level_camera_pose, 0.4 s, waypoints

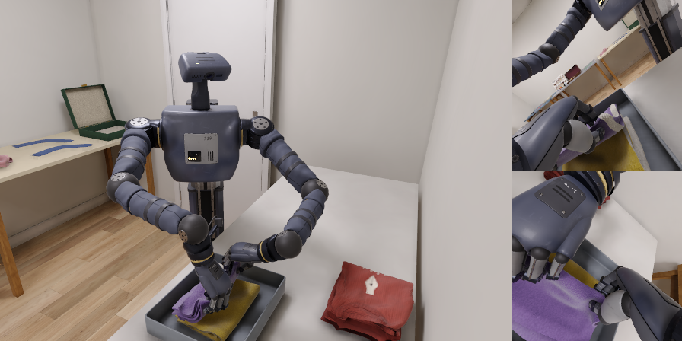R -107 646 698, -30 94 15, 85 34 -41, 4, tips 16 41 123, 21 60 126, 4 60 125, -12 55 122, -28 56 110. L -47 647 826, -31 94 14, 86 34 -38, 4, tips 18 -43 122, 21 -63 126, 4 -61 126, -13 -57 123, -27 -56 109. Base. Camera 742, 1 36 93, 100 -2 0
R473662425470594515585534459004t500500500i500500500m500500500r500500500l500500500 L488662456469594514586534462004t500500500i500500500m500500500r500500500l500500500 B500500500

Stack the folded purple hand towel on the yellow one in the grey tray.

R479669421468593515584536460000t503525488i499483494m501491496r500499500 L494669453468594514586535462000t500479490i499520493m501509496r500503499l500499500
